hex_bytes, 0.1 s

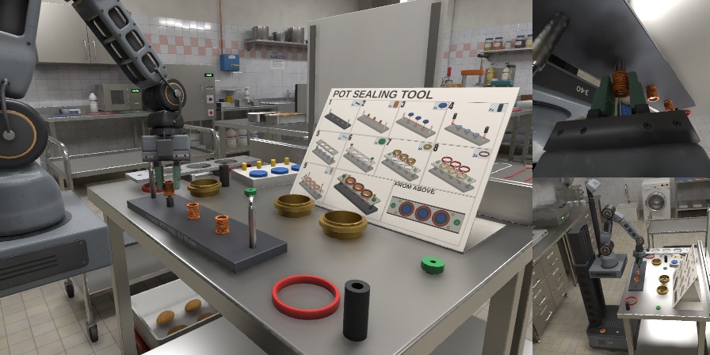R -213 202 757, 3 98 -21, 99 1 15, 23. Base. Camera 273, 0 24 97, 100 1 0

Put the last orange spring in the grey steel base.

8057FF81C800800800D85800800800
